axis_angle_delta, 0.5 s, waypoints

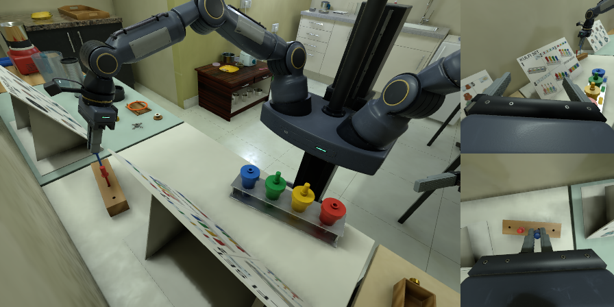R 726 -347 948, 37 -2 -93, -4 -100 0, 12. L 435 340 1079, 82 -57 -7, -56 -75 -35, 110. Base. Camera 830 218 1329, -58 -50 -64, -68 73 5

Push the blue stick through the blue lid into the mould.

right position: -6.0 7.1 3.8; rotation: -0.01 -0.01 1.00 7.8; gripper: 0.0
left position: 0.0 0.0 0.0
base: 0.0 0.0 0.0
